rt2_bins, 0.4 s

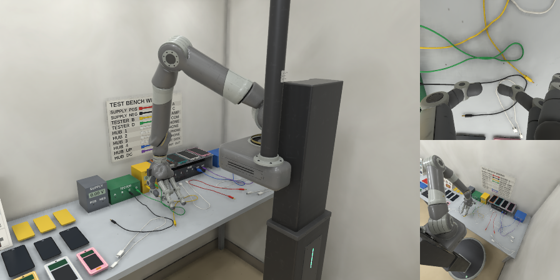R 474 211 76, -1 5 -100, -100 -7 1, 28, tips 0 -27 158, 30 125 157, 0 25 160, -30 124 157. Base. Camera -559 854 721, 71 -64 -30, -67 -74 1

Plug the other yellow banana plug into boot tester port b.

0 82 125 122 122 132 244 208 128 128 128 128 128 128 128 128 128 128 128 128 128 128 128
